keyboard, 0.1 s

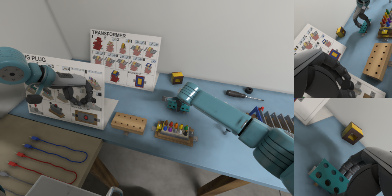R 165 543 439, 0 100 0, 26 0 96, 44, tips 15 16 125, 21 75 126, 4 75 125. L -236 378 330, 0 100 0, -70 0 -71, 18, tips 15 -29 124, 24 -62 125, 6 -61 125. Base. Head 15 48. Camera 577, 0 74 67, 100 0 0

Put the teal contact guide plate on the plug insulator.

R> r18 x15 L> x15
